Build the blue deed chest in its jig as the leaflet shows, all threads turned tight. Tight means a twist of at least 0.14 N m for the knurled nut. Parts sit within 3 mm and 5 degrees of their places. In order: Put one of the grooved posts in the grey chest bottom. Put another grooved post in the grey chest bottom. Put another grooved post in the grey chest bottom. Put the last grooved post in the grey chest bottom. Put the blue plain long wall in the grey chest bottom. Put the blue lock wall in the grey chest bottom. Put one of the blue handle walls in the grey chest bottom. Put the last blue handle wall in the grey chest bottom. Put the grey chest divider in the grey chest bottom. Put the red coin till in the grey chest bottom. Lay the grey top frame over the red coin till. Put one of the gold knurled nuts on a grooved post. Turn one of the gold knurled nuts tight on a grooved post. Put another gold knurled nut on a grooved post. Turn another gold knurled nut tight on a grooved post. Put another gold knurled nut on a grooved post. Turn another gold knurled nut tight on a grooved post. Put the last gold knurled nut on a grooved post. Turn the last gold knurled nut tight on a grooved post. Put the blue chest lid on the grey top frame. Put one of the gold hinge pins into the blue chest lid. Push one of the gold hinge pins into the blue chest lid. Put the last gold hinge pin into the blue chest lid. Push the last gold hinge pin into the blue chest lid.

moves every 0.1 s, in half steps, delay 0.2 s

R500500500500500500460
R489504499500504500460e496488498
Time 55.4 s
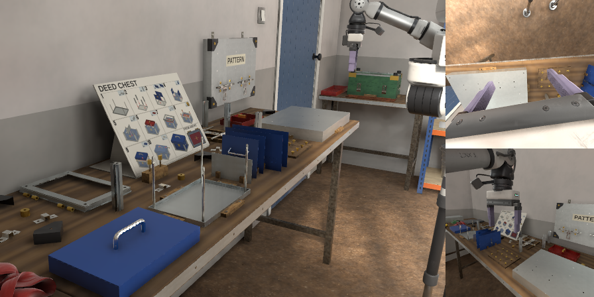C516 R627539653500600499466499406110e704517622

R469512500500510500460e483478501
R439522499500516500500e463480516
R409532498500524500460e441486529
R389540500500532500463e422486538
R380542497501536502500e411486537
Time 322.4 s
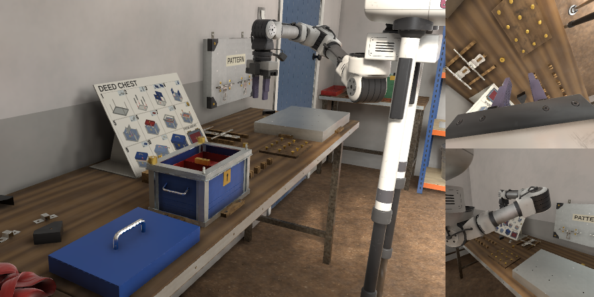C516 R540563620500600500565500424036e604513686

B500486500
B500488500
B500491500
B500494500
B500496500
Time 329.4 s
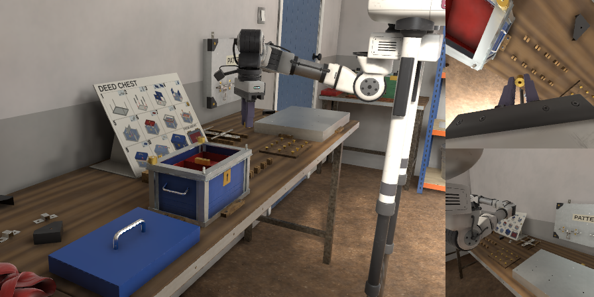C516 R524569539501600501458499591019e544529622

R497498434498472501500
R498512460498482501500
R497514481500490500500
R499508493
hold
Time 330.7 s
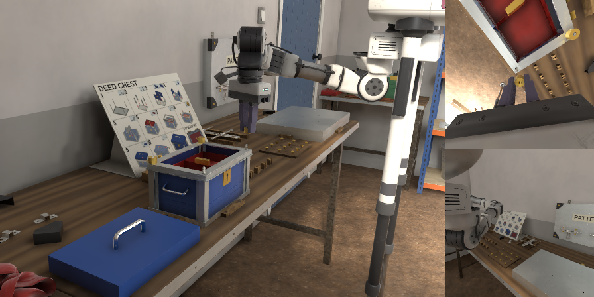C516 R523569520500600501434500575019e543530606

R499508496
R499508496
R498508494500498500500
R498508494
R498508494
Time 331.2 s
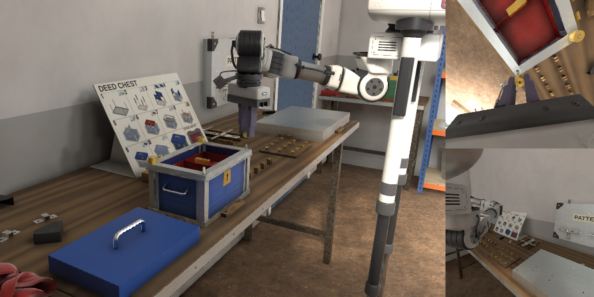C516 R523571519501600501434500575019e543531605

R499508496
R499510498
R500512500
R501510502
R504510502e501496507
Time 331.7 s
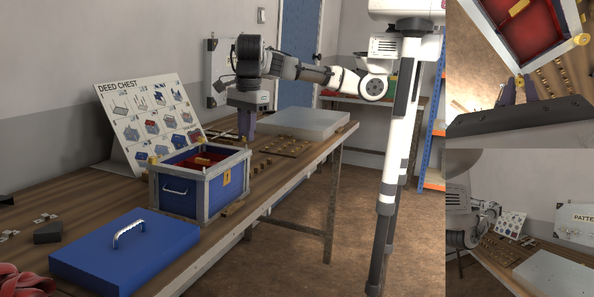C516 R522574517501600501434500575019e543533604

R504510502e501496507
R501508502e500504506
R499510498
R499510498
R500510500
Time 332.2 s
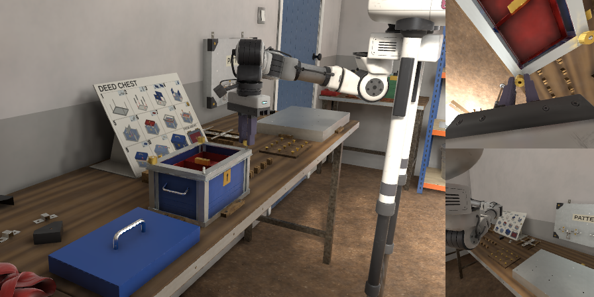C516 R523577518500600500434500575019e543533605

R500510500
R500508500
R500500500
hold
hold
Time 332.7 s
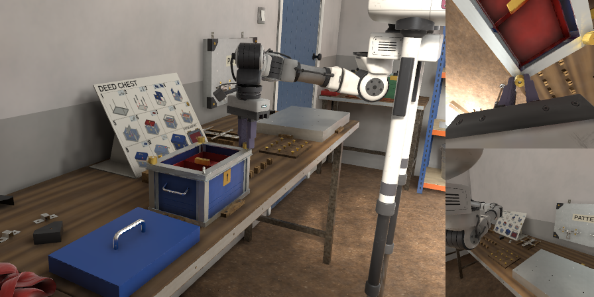C516 R523578518501600501434500575019e543534605

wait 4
R500500500500508500500
R500500500500546500500
R500500500500586500500e501494502
R500500500500604500500
R500500500500608500500e501488502
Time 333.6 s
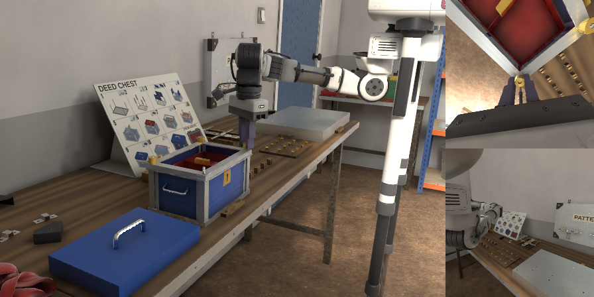C516 R523578518501600500462500593019e543534605

R500500500500610500500
R500500500501610502500e503486500
R500500500501610502500
R499500498500610500500e503486500
R499500498500610500500
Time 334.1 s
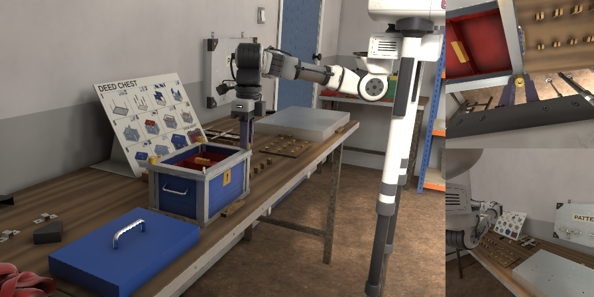C516 R523578518501600501559499581019e543531605

R499500498500610500500e503486500
R499500498500610500500
R499500498501610502500e504484499
R499500498501610502500
R499500498500610500500e504482499
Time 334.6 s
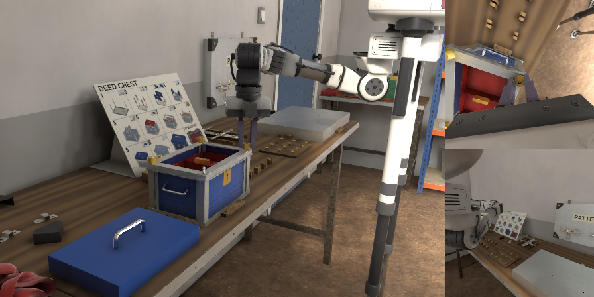C516 R523578518501600501600499491019e544528606

R497500497498610501500
R497500497500610503500e504482499
R496500498501610502500
R496500498501610502500e507480499
R497500500500610503500
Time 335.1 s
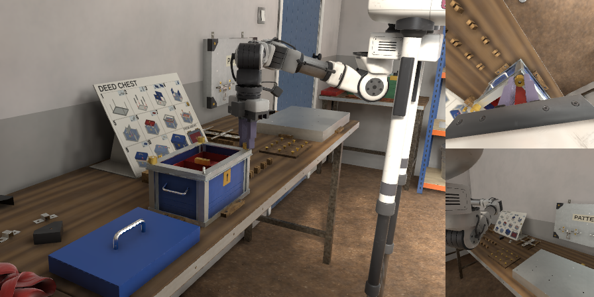C516 R523579518501600501543500410019e545524605

R497500500500610503500e507476499
R497500500501610502500
R497500500501610502500e500502500
R497500500501610502500
R497502500501610502500e504490499
